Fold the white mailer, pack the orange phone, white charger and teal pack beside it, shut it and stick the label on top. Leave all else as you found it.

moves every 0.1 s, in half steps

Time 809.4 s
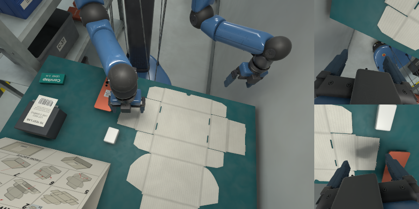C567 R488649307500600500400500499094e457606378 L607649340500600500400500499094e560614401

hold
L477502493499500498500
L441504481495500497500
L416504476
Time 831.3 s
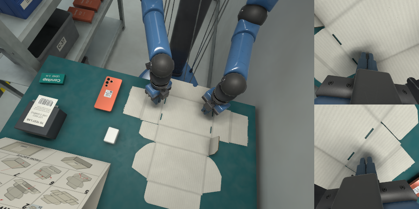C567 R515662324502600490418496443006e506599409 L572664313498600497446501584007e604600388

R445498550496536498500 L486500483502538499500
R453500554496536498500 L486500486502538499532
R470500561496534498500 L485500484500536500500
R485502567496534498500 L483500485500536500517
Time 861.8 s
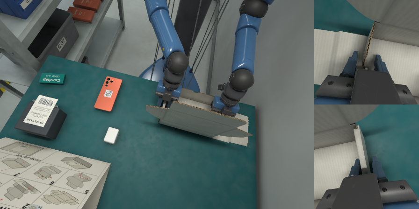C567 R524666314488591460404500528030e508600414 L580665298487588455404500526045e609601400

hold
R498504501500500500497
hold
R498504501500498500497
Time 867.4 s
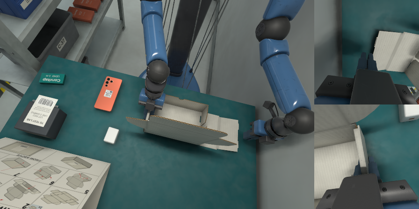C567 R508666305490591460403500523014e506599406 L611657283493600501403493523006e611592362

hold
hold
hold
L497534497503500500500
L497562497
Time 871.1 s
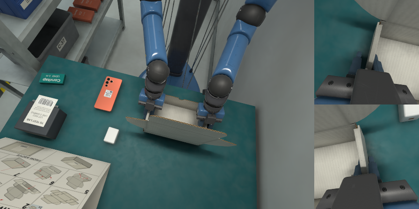C567 R508666305490591460403500523014e506599406 L568665291503590456402511517028e602599387

L510526497502498496500
L509530498502498496503
hold
L510524497500498497505
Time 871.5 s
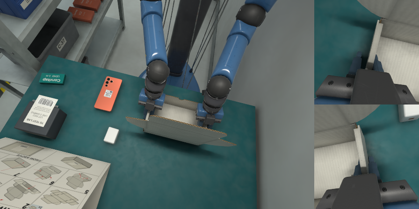C567 R508666305490591460403500523014e506598406 L568666291504590457402512517031e601599386

hold
L507522496499500498503
hold
L506522495498500501504
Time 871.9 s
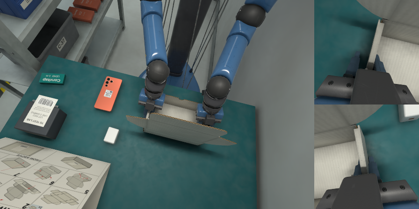C567 R508666305490591460403500523014e506599406 L568666291505590457402513516035e601599385

hold
hold
hold
R503504497500500500520 L493516495501508514481
R507496496 L485510497503514526500
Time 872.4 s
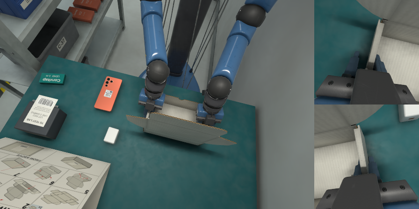C567 R508666305490591460403500523014e506599406 L567666291501591459402509518039e602599385

R507494496497498500500 L489508496501510520500
R506490495 L498508494
R503462497 L502508493498502504500
R499430498500500500500
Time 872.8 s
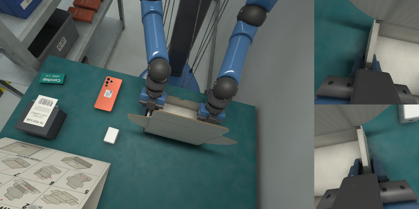C567 R509662304491591459403500523034e506599407 L566666291491591460402500522020e603599387

R486422509508500491500
R472428520516498482518
R453444531520496481500
R437464536523496484526
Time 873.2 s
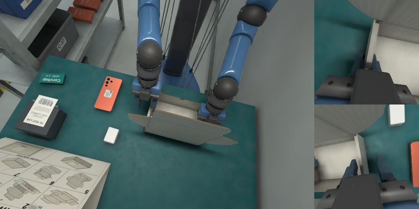C567 R503646309501595468403508522052e504599407 L566666291491591460402500522020e603599387

R426490539522498489500
R421512539521500494526
R421526539520500499500
R422530540520500502507
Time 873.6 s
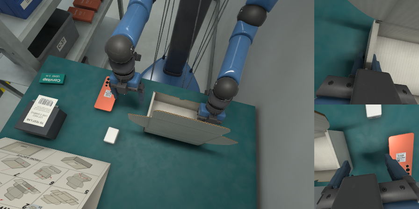C567 R486647318506598483403510522092e500598406 L566666291491591459402500522020e603599387

R422530543519500505500
R422528543518500506500
R426532542516500507500
R433534539516500507500
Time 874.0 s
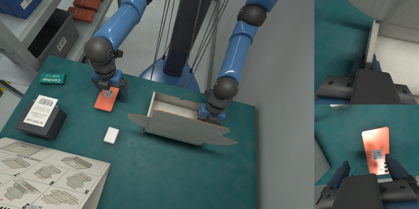C567 R469653328503600496403504523094e496598405 L566666291491591459402500522020e603599387

R459522523511500507500
hold
hold
hold
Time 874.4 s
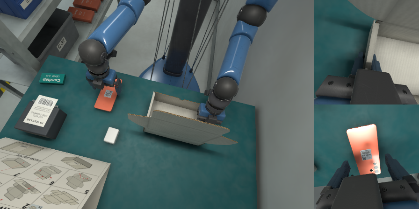C567 R464656331500600500403500523094e495598405 L566666291491591459402500522020e603599387

hold
hold
R500502497
hold
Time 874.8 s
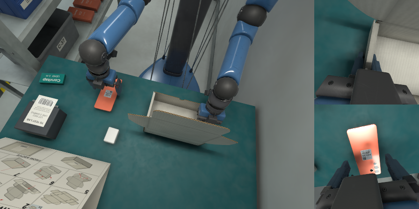C567 R464656331500600500403500523094e495598405 L566666291491591460402500522020e603599387

hold
hold
R498530494
R495558494
R496548495
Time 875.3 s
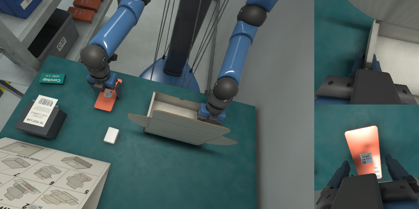C567 R464662331500600500403500523094e495598404 L566666291491591460402500522020e603599386

R500524497
R500510497
hold
hold
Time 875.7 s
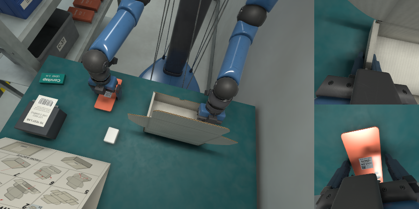C567 R463666331500600500403500523094e495597403 L566666291491591460402500522020e603599386

R502500499500500500494
hold
hold
hold
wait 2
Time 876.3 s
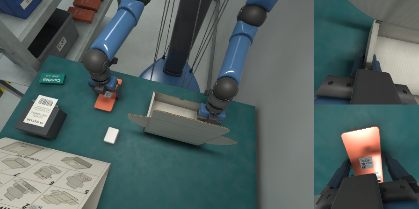C567 R464666331500600500403500523094e495597403 L566666291491591460402500522020e603599386

hold
R499500498500500500494
hold
R500500497500500500494
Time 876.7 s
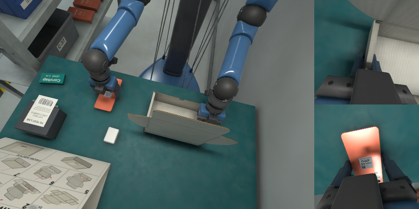C567 R463665331500600500403500523082e495598403 L566666291491591460402500522020e603599386

hold
R500502497500500500494
hold
hold
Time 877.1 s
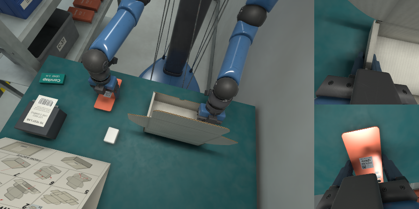C567 R463665331500600500403500523076e495597403 L566666291491591460402500522020e603599386

R502500499
R502490499
R500476497
R500454497
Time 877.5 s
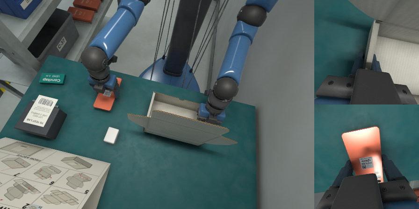C567 R464662331500600500403500523076e495598404 L566666291491591460402500522020e603599386

R502442499
R502462499
R500488497
hold
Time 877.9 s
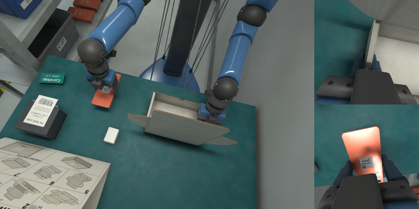C567 R464655331500600500403500523076e495598404 L566666291491591460402500522020e603599386

R499500498
hold
hold
R507490496501486507500
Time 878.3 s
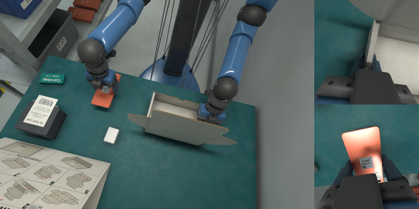C567 R463655331499600500402499522076e495598404 L566666291491591460402500522020e603599386

R513480494500472516500
R525474493500468518500
R536470491500468518500
R545466492501468517500
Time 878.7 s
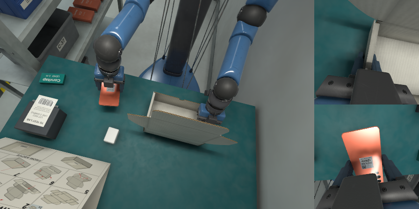C567 R470649329486599498401486497076e499599407 L566666291491591460402500522020e603599386

R551464490503468516500
R554466487504468515500
R557468487506468513500
R560470488506468511500
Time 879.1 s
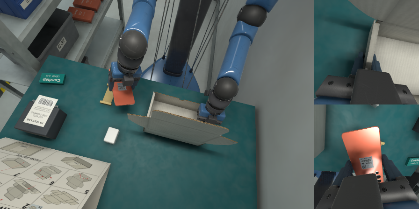C567 R482641327476597496407475472076e502599408 L566666291491591460402500522020e603599386

R561472484508466509500
R563478479509466508500
R565484475509466505500
R568490473511466501500
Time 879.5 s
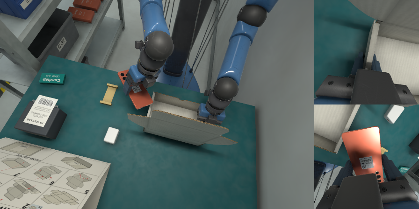C567 R496637323472596495419473447076e506598404 L566666291491591460402500522020e603599386

R570496469512466498500
R571502463509466495500
R572506459509466492500
R574512455511466491500
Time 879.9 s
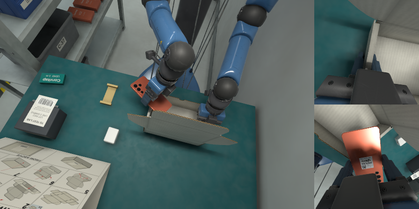C567 R512638315476597496436481426076e510595395 L566666291491591460402500522020e603599386

R575516452510468490500
R573520453507468487500
R569524454506468485500
R564528458507468484500
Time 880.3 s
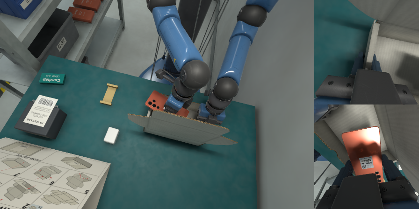C567 R528643305487599498455492411076e515590384 L566666291491591460402500522020e603599386

R557528462507468484500
R543532470505468483500
R529536479503472482500
R514550486503484487500
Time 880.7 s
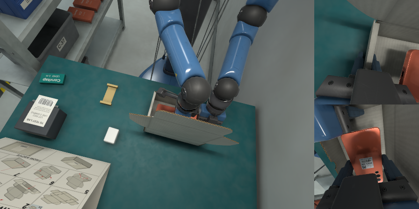C567 R536651299499600500475500403076e517585377 L566666291490591460403500522020e603599386

R504566486499494496500 L497508500
R499570483
R496566485
R497548490
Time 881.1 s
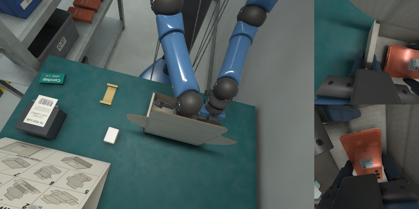C567 R536665297500600500476500403076e518581370 L565666291491591460402500522020e603599386

R497528497
R499514498
R500510500500500500510
R500506500500500500508
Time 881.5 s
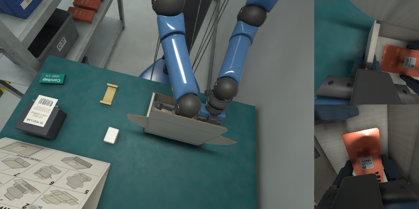C567 R536668296499600500476500403077e519579368 L565666291491591460402500522020e603599386

hold
hold
R499500496
R499496496488500502500
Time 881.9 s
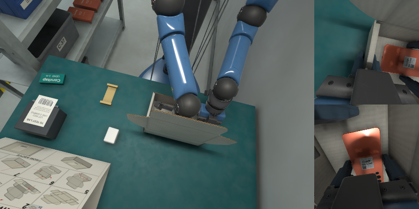C567 R536668296499600499476499403083e518579368 L565666291491591460402500522020e603599386

R502492499478500505494
R504492507474500506500
R502494512475500507494
R500498503485500504500
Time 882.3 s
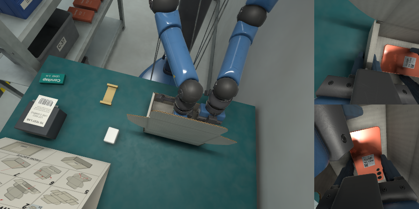C567 R536666298495598481477480405071e517589382 L565666291491591460402500522020e603599386

R497502490496500501494
R496502480
R495502475
R495502481497500500497
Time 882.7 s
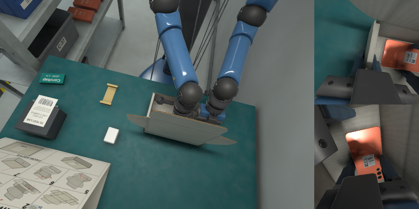C567 R535666294495598480477479405063e517587380 L565666291491591460402500522020e603599386

R499502496500500500500
R501502504
R503496510
R504470512
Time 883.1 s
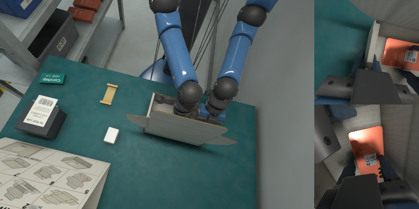C567 R535665296495598480477480405063e517588381 L565666291491591460402500522020e603599386

R503446510
R501460504
R500488500
hold
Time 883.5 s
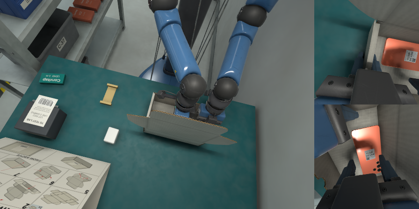C567 R536658296495598480477479405063e516590384 L565666291491591460402500522020e603599386

hold
R494488508497516497500 L506502495498502501514
R485472520496532493500 L508496494
R471458531496538493500 L506498495498502501500
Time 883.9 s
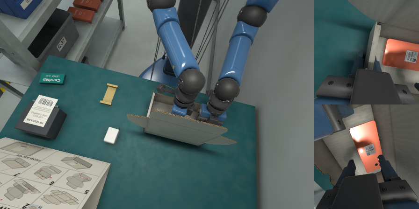C567 R533654299495598479462479410063e515592387 L566665290490591460403500523020e603599386

R457448535496538493500 L502492496
R441448538498536491500 L503462497
R425450535498536491500 L503428497498504501500
R412460528498536491500 L509412495497514503500
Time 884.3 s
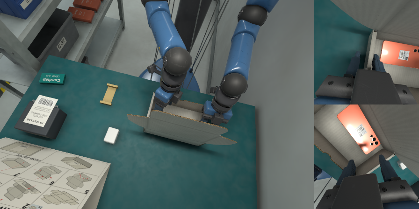C567 R519642307496597478437480425063e509596397 L567655289488591459403499526034e604600387

R403470517498536491503 L518410493494524505517
R397484504499538493500 L528412490491530505500
R396496492499538493504 L536414484489530506529
R397508478499536493500 L540418483491530505500
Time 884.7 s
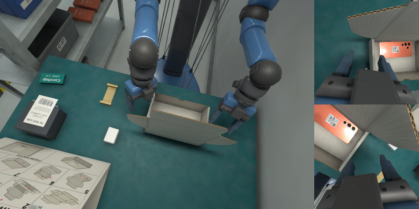C567 R496640307496597478417484447067e503597399 L574635287476587457411498546072e606600389

R401518470498536494500 L540418483491532505529
R409524461498536494500 L539416484493530504500
R418530456499536493503 L540416486493528504500
R431532450498538491500 L541418487493526504500
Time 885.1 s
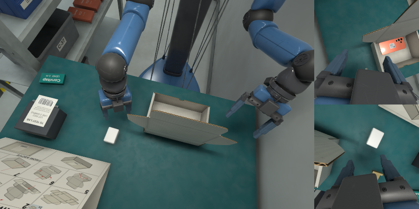C567 R476646298496598479405490472070e497593391 L583616284463583459424499565094e608599383

R446532449496538493500 L538424487494522502500
R464528452498536494500 L524454491498514501500
R479524455501536494500
R494518461499538493500 L501500502500500500500
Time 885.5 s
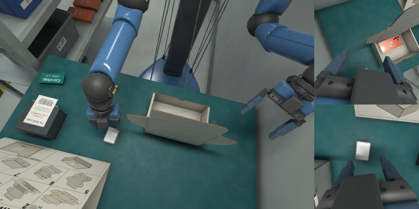C567 R469652288495598480400495500070e492587379 L587608282459582461430499572094e610597376

R506514469498538494500
R512510480498536494500
R514508486499532493500 L500500500
R511504491499520496500
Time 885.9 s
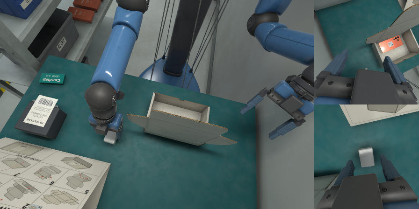C567 R472654284495598480403500526070e492583372 L587608283459582460430500572094e610597377

hold
hold
hold
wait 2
R500498503 L503498503
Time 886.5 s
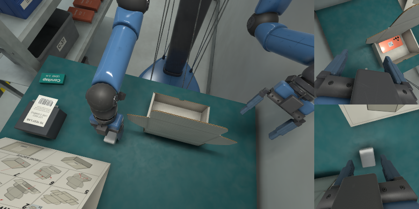C567 R472654284495598480404500527070e492583372 L587608283459582460430500572094e610597376

R499498506
hold
hold
hold
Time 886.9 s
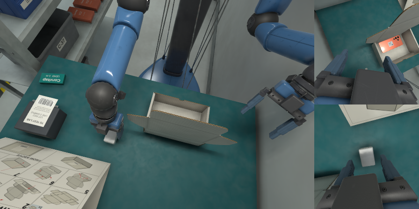C567 R472654284495598480404500527070e492583373 L587608283459582460430500572094e610597377

R500520500
R499538498
R499544498
R499542498
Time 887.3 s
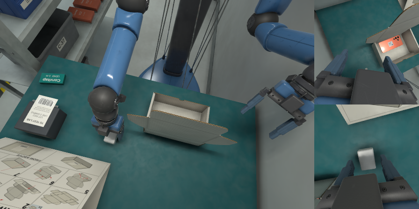C567 R472661284495598480404500527070e492581371 L587608283459582460430500572094e610597377

R500532500
R501518502
R500506500
hold
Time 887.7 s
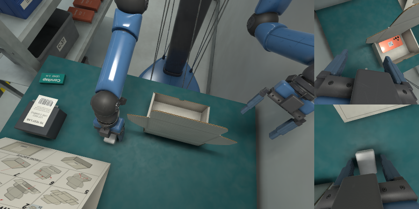C567 R472666284495598480404500527070e491580369 L587608283459582460430500572094e610597377

R500500500
R500500500500500500495
hold
hold
hold
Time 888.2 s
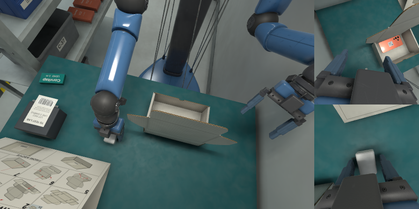C567 R471666284495598480404500527065e491580368 L587608283459582461430500572094e610597377

R501500502500500500495
hold
R500500500500500500495
hold
